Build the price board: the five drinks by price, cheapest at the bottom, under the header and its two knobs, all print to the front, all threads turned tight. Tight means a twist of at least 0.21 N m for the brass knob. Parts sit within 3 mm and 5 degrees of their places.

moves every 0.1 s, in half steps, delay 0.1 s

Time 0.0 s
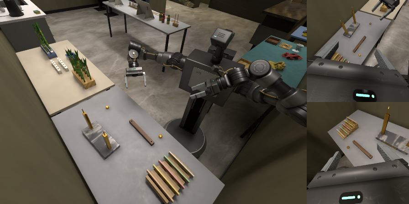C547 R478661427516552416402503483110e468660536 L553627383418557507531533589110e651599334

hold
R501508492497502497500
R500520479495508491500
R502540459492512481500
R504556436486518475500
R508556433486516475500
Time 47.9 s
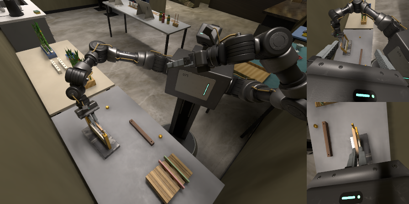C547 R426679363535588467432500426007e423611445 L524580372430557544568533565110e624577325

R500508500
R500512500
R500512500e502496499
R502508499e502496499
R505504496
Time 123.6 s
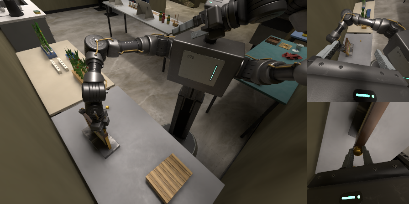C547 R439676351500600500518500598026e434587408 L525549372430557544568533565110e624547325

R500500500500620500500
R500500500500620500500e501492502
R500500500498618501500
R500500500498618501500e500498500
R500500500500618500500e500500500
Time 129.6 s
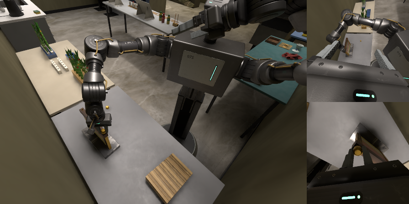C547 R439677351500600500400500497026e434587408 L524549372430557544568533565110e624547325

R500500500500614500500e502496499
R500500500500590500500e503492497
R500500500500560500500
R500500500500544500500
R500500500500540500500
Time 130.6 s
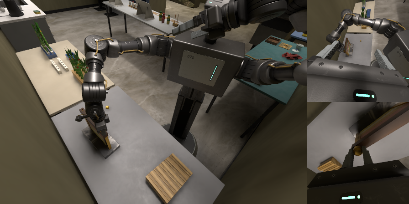C547 R439677351500600500467500594026e434587408 L525549372430557544568533565110e624547325

R500500500500618500500
R500500500498620501500e502496499
R498500501498620501500e500500500
R498500501500620500500e500500500
R498500501500618500500e500500500
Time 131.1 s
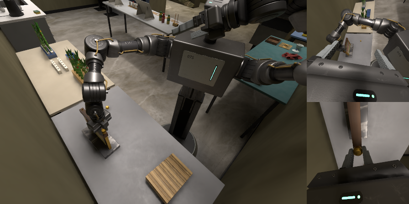C547 R439677351500600500564500577026e434587408 L525549372430557544568533565110e624547325

R498500501500596500500
R500500500500574500500
R500500500500562500500e500500500
R500500500500560500500e501490502
R500500500500560500500
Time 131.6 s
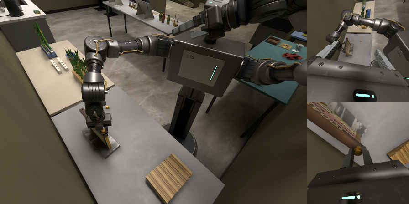C547 R439677351500600500599500513026e434588408 L524549372430557544568533565110e624547325

R500500500500560500500
R501500502500560500500e498504501
R501500502498558501500e498496504
R501500502500544500500
R500500500500482500500
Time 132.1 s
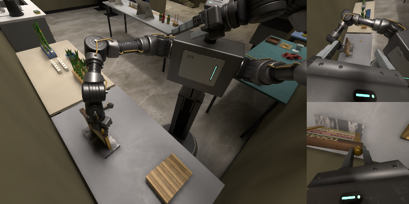C547 R439677351499600500593500463027e434588408 L524549372430557544568533565110e624547325

R499498498500466500504
hold
R500498500
hold
R500498500500504500490
R500498500501508502500
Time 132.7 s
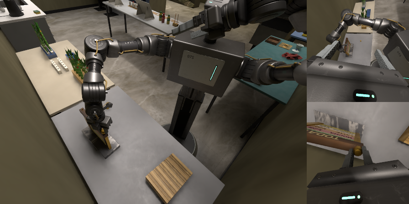C547 R439677351500600500597500475026e434587408 L524549372430557544568533565110e624547325

R500498500501512502500
R500500500500516500500e503492497
R500500500500516500500
R500500500500516500500
R500500500500514500500
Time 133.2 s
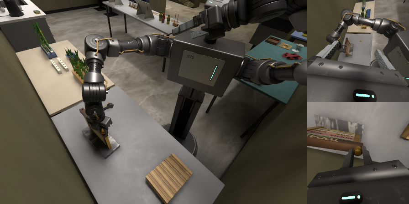C547 R439677351500600500594500466026e435586408 L525549372430557544568533565110e624547325

hold
hold
R500500500500504500529
hold
hold
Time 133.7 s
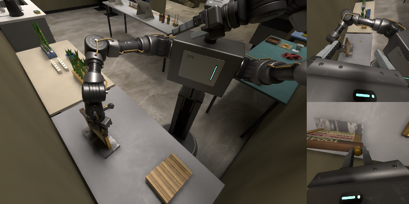C547 R439677351500600500592500461026e435587408 L525549372430557544568533565110e624547325

hold
hold
hold
R500496500
R500480500
R501462504500498500500
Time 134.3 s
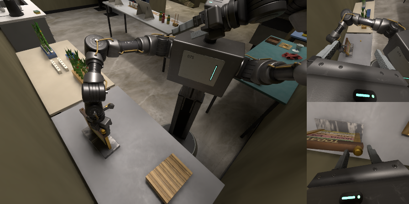C547 R439676351500600500592500460055e435587408 L524549372430557544568533565110e624547325

R495452531500484500500
R485452565500468500500
R477468593500454500500
R474488609500446500500e463484599
R472506613500444500500
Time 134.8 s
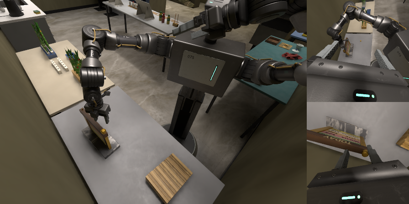C547 R436667364500600500599500484055e430581420 L525549371430556544568533565110e624547325

R472514610500444500500
R474528606503446500500
R476542602503448500500
R476556596503452500500
R477564593500454500500
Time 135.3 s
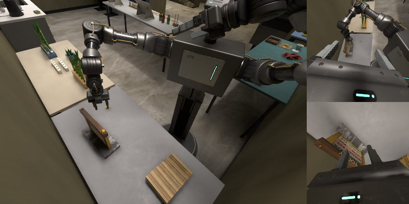C547 R429673391499600500595500531055e422584446 L525549372430557544568533565110e624547325

R478570589500454500500e493540579
R480574588500456500500e498546578
R480576582500458500500e501554572
R480578582500458500500e505560571
R481580579501460502500e509552566 Le502500499
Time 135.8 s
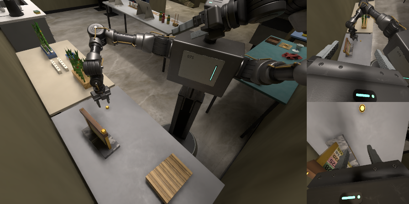C547 R423692413500600500576500565055e420596466 L524549372430557544568533565110e624547325

R479582578501462502500e512542558
R480584575500462500500e513532549
R481584574500462500500e513526544
R483576567500466500500e512524532
R485570560500470500500
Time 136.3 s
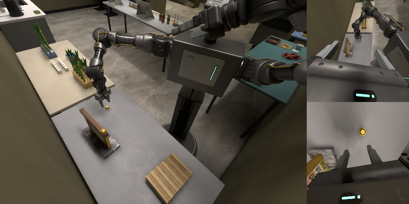C547 R418713433500600501551500586055e422606480 L524549372430557544568533565110e624547325

R489554546498476501500
R493536529498484501500
R497518515500492500500
hold
hold
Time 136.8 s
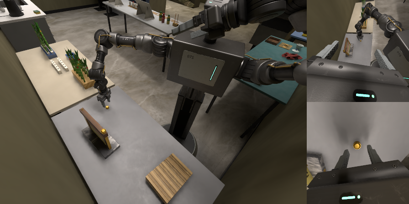C547 R416724441500600500537500593055e423610483 L524549372430557544568533565110e624547325

hold
hold
R499514498
R497528497
R497538497
R499538498
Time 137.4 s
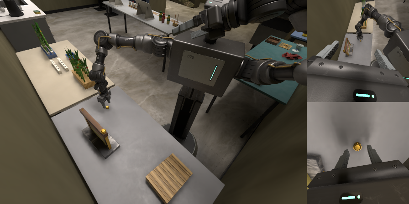C547 R415727441500600500537500593055e423611481 L525549372430557544568533565110e624547325

R499536498498500501500
R500528500e501520492
R500516503
hold
hold
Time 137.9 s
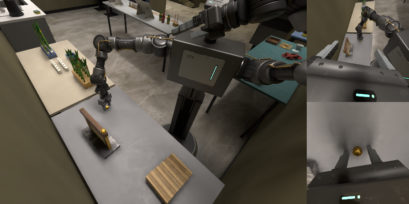C547 R415734441500600500537500593055e422615477 L524549372430557544568533565110e624547325

R500498497500500500460
R502498499500500500460
R500500500500500500460
R500500500500500500460
R500500500500500500472
hold
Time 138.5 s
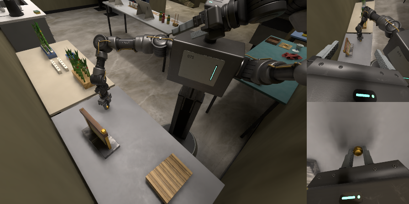C547 R415734441500600500537500593028e422615477 L524549372430557544568533565110e624547325

hold
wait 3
R500478500
R496454495500496500500
R486426483500486500500
R476408468500476500500
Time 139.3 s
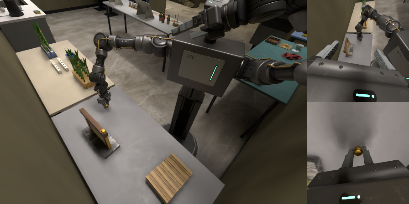C547 R414728440500600500535501594027e423613480 L524549372430557544568533565110e624547325

R464398454502468499500
R459400448502462499500
R456400445503460500500
R458402447501460502500
R458402447500460500500
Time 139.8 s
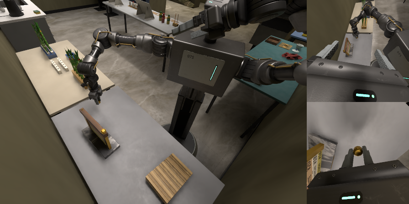C547 R405703428499600500505500600027e423607481 L524549372430557544568533565110e624547325

R458402444500456500500e490472454 Le498500501
R465404440500450500500e492462441
R468408435501444502500e491452434 Le502498499
R477420433503440500500e494442431
R484432435501438502500e499438428
